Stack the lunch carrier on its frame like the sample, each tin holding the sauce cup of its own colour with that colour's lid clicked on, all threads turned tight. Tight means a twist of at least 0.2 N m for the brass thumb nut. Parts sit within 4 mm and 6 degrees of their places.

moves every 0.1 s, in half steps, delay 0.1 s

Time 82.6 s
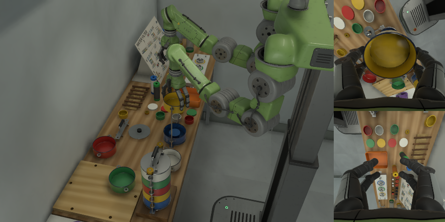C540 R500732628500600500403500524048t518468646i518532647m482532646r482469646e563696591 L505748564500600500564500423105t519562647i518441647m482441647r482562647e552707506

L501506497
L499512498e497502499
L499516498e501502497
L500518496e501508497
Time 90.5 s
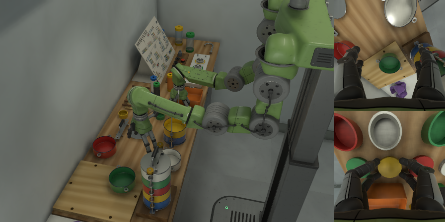C540 R512804618500600500403500526041t519473646i518530646m482531646r482472646e579730581 L468762505500600501564500423126t519575647i518426647m482426647r482574647e541708483

R459436478500494500500 L495498476
R430436462500492500500
R412444450500492500500
R407454443500490500500
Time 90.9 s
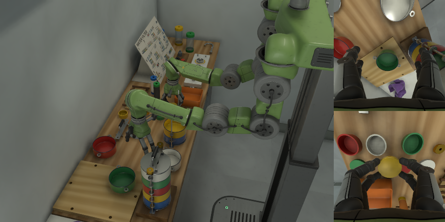C540 R498791611500600500402500521041t519473646i518530646m482531646r482472646e569725581 L467762502500600500564500423126t519575647i518426647m482426647r482574647e541708482

R416460433500490500500
R428462420500490500500
R451466403500492500500
R473468392
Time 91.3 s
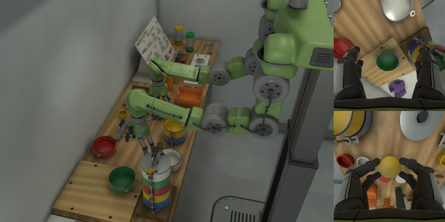C540 R482784594501600501401501514041t519473646i518530646m482531646r482472646e557719577 L466762502500600500564500423126t519575647i518426647m482426647r482574647e541708482

R486470389499498503500
R495472388498498501500
R498474386 L502498499
R499476394
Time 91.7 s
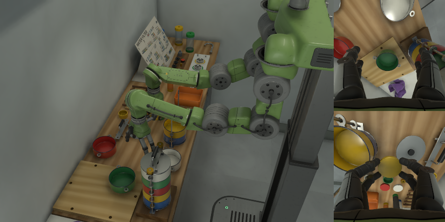C540 R479778569500600501401500513041t519473646i518530646m482531646r482472646e557718567 L467762502500600500564500423126t519575647i518426647m482426647r482574647e541708482

R500480418
R500484444
R501490471
hold
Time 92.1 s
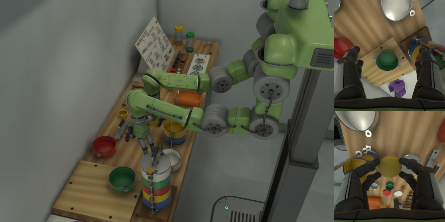C540 R479775555501600501401501513041t519473646i518530646m482531646r482472646e556717562 L466762501500600500564500423126t519575647i518426647m482426647r482574647e541708482

hold
hold
hold
hold
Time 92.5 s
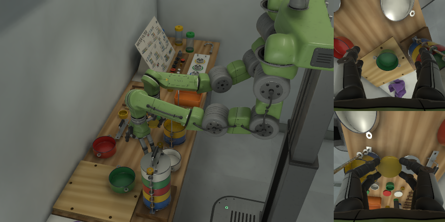C540 R479775555501600500401501513041t519473646i518530646m482531646r482472646e556717562 L466762502500600500564500423126t519575647i518426647m482426647r482574647e541708482

L503498501
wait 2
L503500501
B501496502
L503498501 B503489507
B506480512
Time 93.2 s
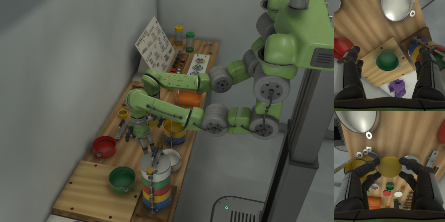C540 R479774556501600500401501512041t519473646i518530646m482531646r482472646e555717564 L467762502500600500564500423126t519575647i518426647m482426647r482574647e541708483

B508473517
B510466521
R503500507 B512459525
B515453529
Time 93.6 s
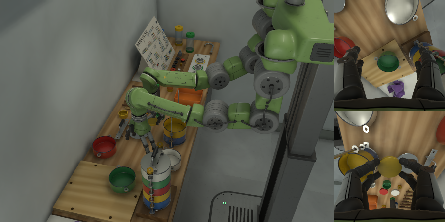C540 R476775562501600500400501507041t519473646i518530646m482531646r482472646e552717575 L467762507500600500568500427126t519575647i518426647m482426647r482574647e542708494

B517448533
B518444535
B519441537
B520438540
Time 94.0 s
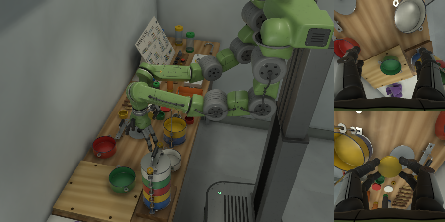C540 R470775572501600500400501497041t519473646i518530646m482531646r482472646e544717594 L467762517500600500575500434126t519575647i518426647m482426647r482574647e543708512

B521436541
B522435541
B522435541
B521436540
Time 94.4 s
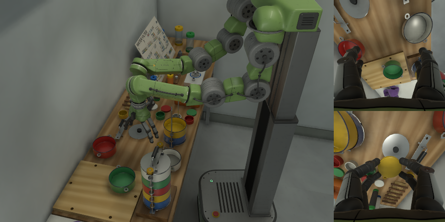C540 R462774584500600500401500484041t519473646i518530646m482531646r482472646e532717614 L465762529500600500583500444126t519575647i518426647m482426647r482574647e541708533

B520438539
B519441537
B517445535
B515450531
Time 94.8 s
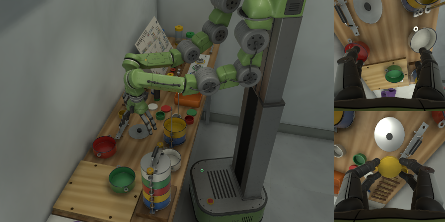C540 R452775594501600500404501473041t519473646i518530646m482531646r482472646e519717632 L462762540500600500589500454126t519575647i518426647m482426647r482574647e538708552

B514455528
B512461524
B510468520
B507476515
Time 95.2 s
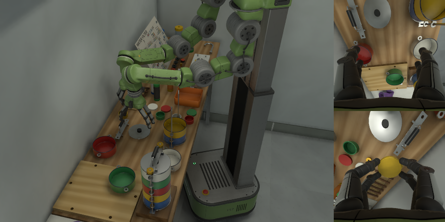C540 R445775600501600500406501465041t519473646i518530646m482531646r482472646e509717642 L459762547500600499592500461126t519575647i518426647m482426647r482574647e534708565

B505484511
B503491506
hold
hold
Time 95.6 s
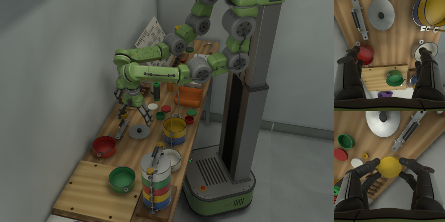C540 R443775602501600500407501463041t519473646i518530646m482531646r482472646e507717645 L458762549500600500593500464126t519575647i518426647m482426647r482574647e533708568

hold
hold
hold
hold
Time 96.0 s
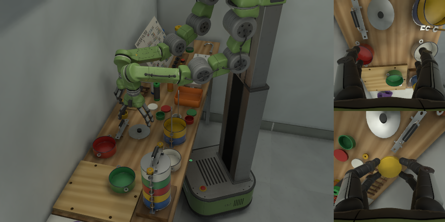C540 R443775601500600501407501463041t519473646i518530646m482531646r482472646e507717645 L458762548500600500593500464126t519575647i518426647m482426647r482574647e533708568

R492516512t500504499 L515486479
R481534523 L529474451
R474552530 L543464426
R468560533498498501500 L551458409
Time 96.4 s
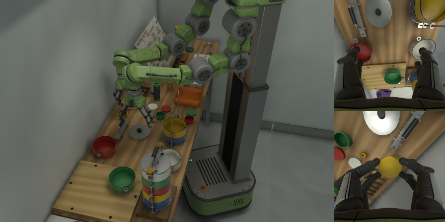C540 R440780605501600500407501463041t519473646i518530646m482531646r482472646e504718646 L462759542500600500593500464126t519575647i518426647m482426647r482574647e536707565

R473552529 L555454404
R481534523 L555452404
R490516513 L555452404
Re496502500 L555452404e507460460
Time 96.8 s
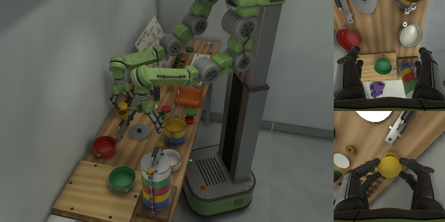C540 R434790610501600500408501462041t519473646i518530646m482531646r482472646e501719648 L473749520499600500593501464126t519575647i518426647m482426647r482574647e540701557

Re497504499 L553452404e505456459
L553452404
L554452406
L551454409
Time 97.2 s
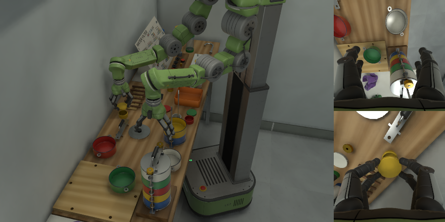C540 R434790610500600500408500462041t519473646i518530646m482531646r482472646e501720648 L485739499500600500593501464126t519575647i518426647m482426647r482574647e541692548

L541464431
L528474454
L515486479
hold
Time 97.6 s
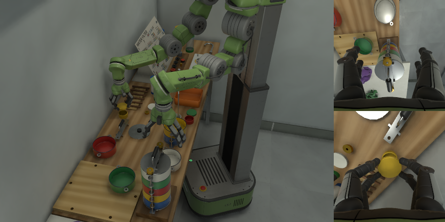C540 R434790610500600500408500462041t519473646i518530646m482531646r482472646e501720648 L492732484500600500593500464126t519575647i518426647m482426647r482574647e542688541

hold
L502498504
R503502503
R503520501
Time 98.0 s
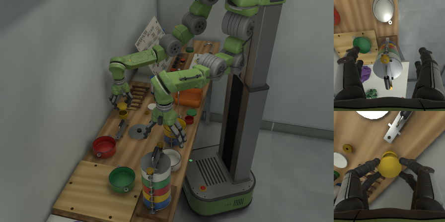C540 R434790610500600500408500462041t519473646i518530646m482531646r482472646e502720648 L493732484500600500593500464126t519575647i518426647m482426647r482574647e542688542

R504538498
R503540501501500502500
R501534502
R502528504
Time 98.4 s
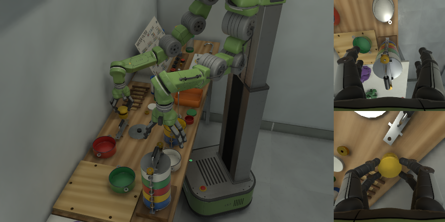C540 R434798610500600500408500462041t519473646i518530646m482531646r482472646e501720647 L493732484500600500593500464126t519575647i518426647m482426647r482574647e542688542

R503520503i501492499m501492499r501509498
R503510503
R501502502
hold
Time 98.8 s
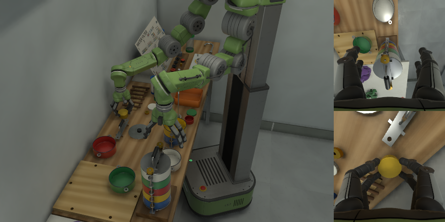C540 R434801610500600500408500462041t519472646i518529646m482530646r482472646e500720647 L493732484500600500593500464126t519575647i518426647m482426647r482574647e542688542

hold
Rt499506499i501490497m501490498r501511497
R501504502t499511497i501482495m501483495r501519494
R502506504t500515496i501477493m501477493r501524492
R503508503i501478493m501478494r501524492
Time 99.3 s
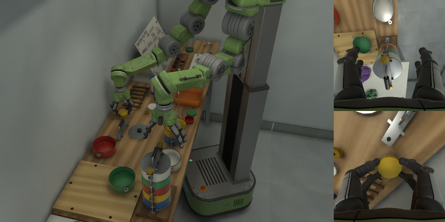C540 R434802609500600500408500462039t519473646i518528646m482529646r482472646e500720646 L493732484500600500593500464126t519575647i518426647m482426647r482574647e542688542

R503510503i501478493m501479494r501524492
R503514503i501478493m501479494r501524492
R504518505i501478494m501479494r501524493
R504520505t499515496i501479494m501479495r501524493
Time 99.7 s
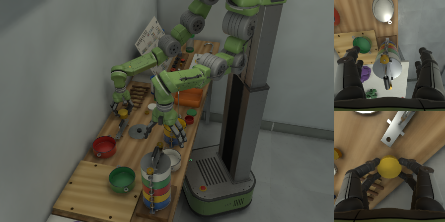C540 R434802609499600500408499462038t519473646i518528645m482529645r482472646e499720646 L493732484500600500593500464126t519575647i518426647m482426647r482574647e541688541

R504520505
hold
hold
R504500505t499513496i500483496m500483496r500519495
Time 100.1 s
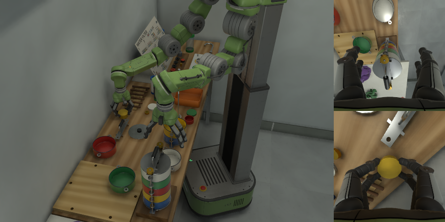C540 R434802609499600500408499462038t519473646i518528645m482529646r482472646e499720646 L493732484500600500593500464126t519575647i518426647m482426647r482574647e541688541

R504482505t499511497i500485497m500485497r500517496
R503462503t500507498i500490498m500490498r500511498
R503446501t500505498i500492498m500492498r500509498
R506450504t500505499i500491498
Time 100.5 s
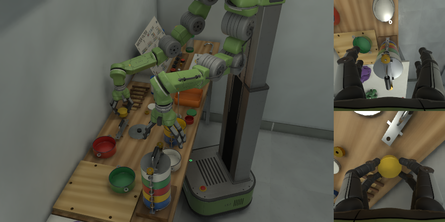C540 R434796609500600500408500462040t519473646i518529646m482530646r482472646e502721647 L492733484500600500593500464126t519575647i518426647m482426647r482574647e542688542

R504462505
R502478504
hold
hold
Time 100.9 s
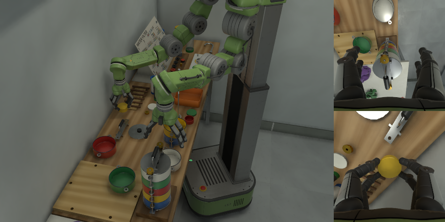C540 R435790610500600500408500462040t519473646i518529646m482530646r482472646e502720648 L493732484500600500593500464126t519575647i518426647m482426647r482574647e542688542

hold
hold
hold
R506496500500498500500
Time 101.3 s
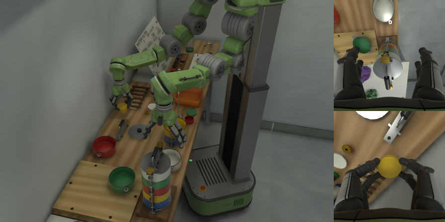C540 R434791610500600500408500462040t519473646i518529646m482530646r482472646e502720648 L492732484500600500593500464126t519575647i518426647m482426647r482574647e542688542

R518482492500488500500
R535466481500476500500
R555446466500462500500
R572432455500450500500
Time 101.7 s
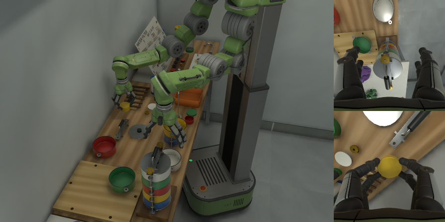C540 R441784605500600500416500446040t519473646i518529646m482530646r482472646e507721647 L492732484500600500593500464126t519575647i518426647m482426647r482574647e542688542

R583422450500444500500
R585420450499442498500
R584420448501440497500
R584420448501442497500
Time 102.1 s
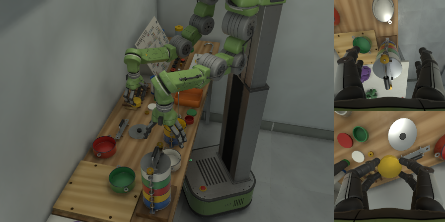C540 R459767594499600500446499416040t519473646i518529646m482530646r482472646e516719645 L493732484500600500593500464126t519575647i518426647m482426647r482574647e542688542

R584420448501442497500
R583420450501440497500
R584420448499440498500
R586418447500442500500
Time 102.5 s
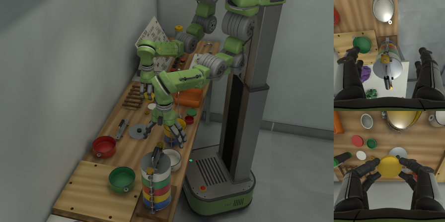C540 R477750582499600499487499401040t519473646i518529646m482530646r482472646e523711641 L492732484500600500593500464126t519575647i518426647m482426647r482574647e541688542

R587418449502442499500
R585420450501440497500
R585426450499440498500
R580434452499440498500
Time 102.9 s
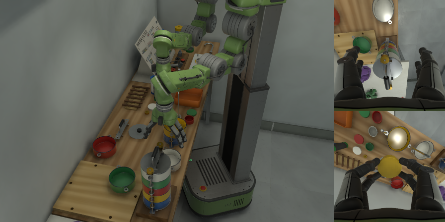C540 R496733570499600500531500405040t519473646i518529646m482530646r482472646e529697635 L493732484500600500593500464126t519575647i518426647m482426647r482574647e541688542

R563464463499444498500
R542498476500456500500
R522530491500474500500
R506554500
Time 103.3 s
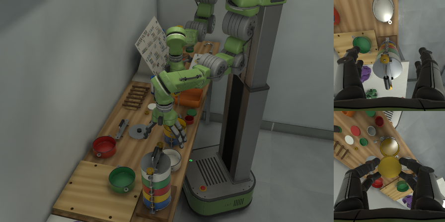C540 R505731564499600500560501420040t519473646i518529646m482530646r482472646e532694632 L493732484500600500593500464126t519575647i518426647m482426647r482574647e541688542

R500576504
R500590504
R502598504
R503598503
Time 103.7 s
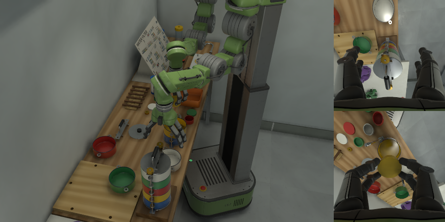C540 R505750564500600500561500420040t519473646i518529646m482530646r482472646e532708633 L492732484500600500593500464126t519575647i518426647m482426647r482574647e541688542

R503596503
R502594504
R502580504
R502560504
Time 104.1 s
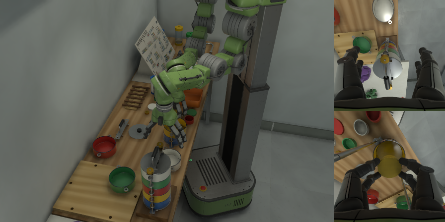C540 R506770564500600501560500420040t519473646i518529646m482530646r482472646e533718635 L493732484500600500593500464126t519575647i518426647m482426647r482574647e541688542

R501530502
R501508502
hold
hold
hold
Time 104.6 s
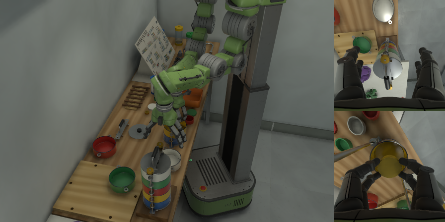C540 R505775564500600500560500420040t519473646i518529646m482530646r482472646e533720636 L493732484500600500593500464126t519575647i518426647m482426647r482574647e541688542

R500518504t499505499i500492498m500493499r500508499
R498540505t499504499i500493498m500494499r500507499
R498546505t499503499i500494498m500495499r500506499
R502542504i500494499
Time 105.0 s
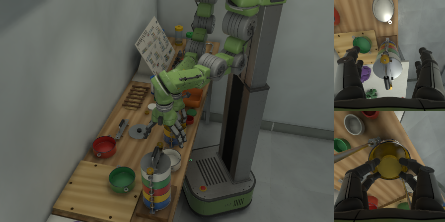C540 R505782564500600500560500420041t519472646i518529646m482530646r482471646e533722636 L493732484500600500593500464126t519575647i518426647m482426647r482574647e541688542

R503532503i500495499m500495499r500506499
R502522504m500496499r500505499
R502510504t500503500
Ri500495499
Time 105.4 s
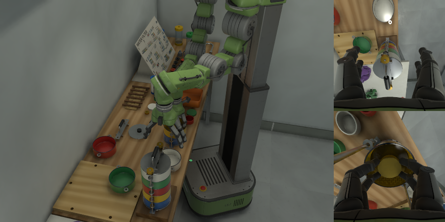C540 R505787564500600500560500420041t518472646i518529646m482531646r482471646e533724637 L493732484500600500593500464126t519575647i518426647m482426647r482574647e541688542

hold
R501498502
Rt500502499i500497499m500497499r500504499
Rt500501500i500499500m500499500r500501500
R501496502t500499500i500501500m500501500r500499500
Rt500498500i500501500m500501500r500499500
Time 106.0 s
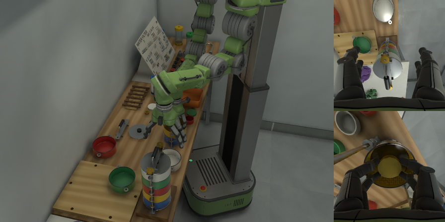C540 R505787564500600500560500420043t519471647i518530646m482531646r482470647e533724637 L493732484500600500593500464126t519575647i518426647m482426647r482574647e541688542

R502496504t500498500i500502500m500502500r500498500
R502496504t500497500i500502500m500503500r500497500
Rt500496500i500504500m500504500r500496500
Rt500496500i500503500m500502500r500497500
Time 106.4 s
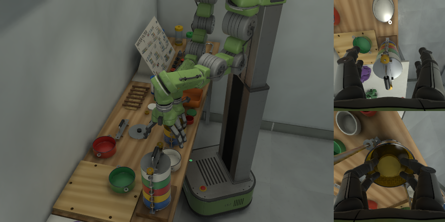C540 R505786564500600500560500420049t519468647i518533646m482534646r482467647e533724637 L493732484500600500593500464126t519575647i518426647m482426647r482574647e541688542

R503498501i500501500
hold
hold
R500500504t500503500i500498501m500498501r500503500
R499502507t500505500i500496501m500496501r500505500
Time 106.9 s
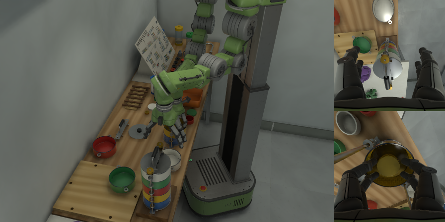C540 R505786564500600500560500420052t519465647i518534646m482535646r482466647e533724637 L493732484500600500593500464126t519575647i518426647m482426647r482574647e541688542

R500502506t500505500i500495500m500495500r500505500
Rt500501500i500499500m500499500r500501500
Rt500505499i500494499m500494499r500506499
R503500501i500494499m500494499
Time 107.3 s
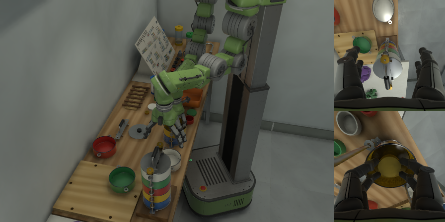C540 R505787565500600500560500420044t519470647i518530647m482531647r482470647e533724637 L493732484500600500593500464126t519575647i518426647m482426647r482574647e541688542

R502500499
Rt500499500i500500501m500499500r500500501
hold
Rt499500500
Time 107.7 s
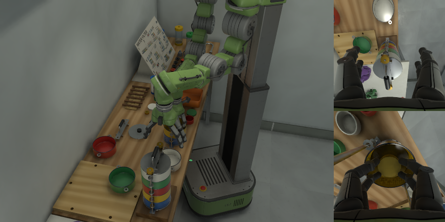C540 R505787564500600500560500420042t518471647i518529647m482529646r482470647e533724637 L493732484500600500593500464126t519575647i518426647m482426647r482574647e541688542

Ri500499499
Rr500501499
R503500501
Rr500502499
Rt500497500i500503500m500502500r500498500
R501498502t500494500i500506500m500506500r500495500
Rt500494500i500506500m500506500r500494500
R501496502t500497500m500504500
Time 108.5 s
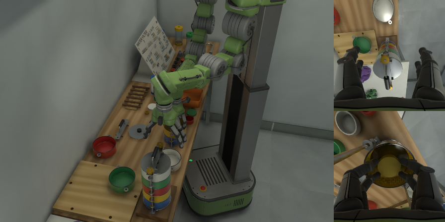C540 R505787564500600500560500420050t518467647i518532646m482532646r482468646e533724636 L493732484500600500593500464126t519575647i518426647m482426647r482574647e541688542

Rm500501500
R502496504i500501500
Rt500501500
hold
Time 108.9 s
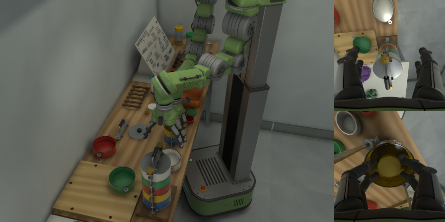C540 R505786564500600500560500420054t518465647i518535646m482535646r482465646e533724637 L493732484500600500593500464126t519575647i518426647m482426647r482574647e541688542

Rr500501500
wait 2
R501468502
R501436502
R501416502
